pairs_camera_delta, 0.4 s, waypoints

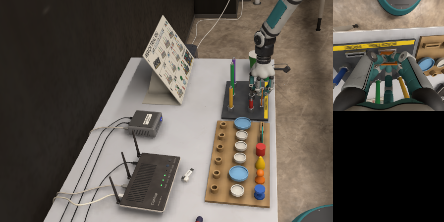R 416 -78 1696, 7 87 49, -93 24 -29, 4, tips 0 -12 144, 10 -5 143, 5 9 144, -5 7 142, -10 -1 143. Base. Camera 1087, -10 -79 -61

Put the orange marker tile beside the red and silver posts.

position x=+0 y=+11 z=+4 rotation rx=+6.6 ry=+0.7 rz=-1.3 grip=+4 thumb thumb_x=+0 thumb_y=+17 thumb_z=-12 index index_x=-23 index_y=+11 index_z=-18 middle middle_x=-14 middle_y=-22 middle_z=-20 ring ring_x=+13 ring_y=-18 ring_z=-17 little little_x=+25 little_y=+6 little_z=-19 | base forward=+0 left=+0 turn_left=+0.0
